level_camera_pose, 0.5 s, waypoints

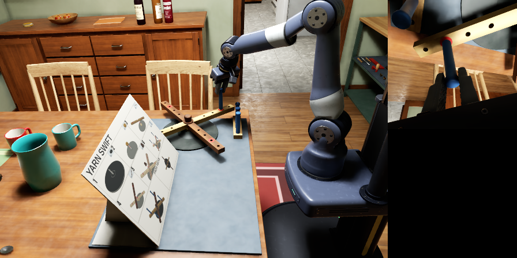R 79 560 1169, -19 93 33, -87 -1 -49, 20. Base. Camera 721, -3 54 84, 100 6 0
R520640542481593533413499451020 B500500500

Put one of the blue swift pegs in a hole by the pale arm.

R520641542481593533413499451019
